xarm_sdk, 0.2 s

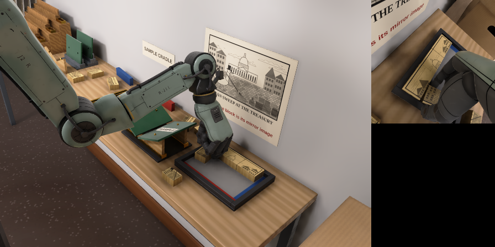R 441 -373 42, 15 29 -95, -45 -83 -32, 26, tips 19 25 149, 19 88 150, 8 53 89, -13 48 79. Base. Camera -346 -540 646, 80 25 -55, 32 -95 5
arm.set_servo_cartesian([440.8, -373.1, 41.5, -161.1, 0.2, -28.1])
arm.set_gripper_position(191)
arm.move_thumb(19.4, 25.4, 148.7)
arm.move_index(19.2, 88.1, 150.4)
arm.move_middle(8.3, 52.5, 89.3)
arm.move_ring(-13.4, 48.0, 79.4)
base.move(0.0, 0.0, 0.0)

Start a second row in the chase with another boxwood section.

arm.set_servo_cartesian([441.2, -372.9, 41.5, -161.0, 0.2, -28.1])
arm.set_gripper_position(185)
arm.move_thumb(19.2, 25.5, 148.7)
arm.move_index(19.2, 86.8, 150.4)
arm.move_middle(8.1, 52.9, 88.7)
arm.move_ring(-13.4, 48.0, 79.5)
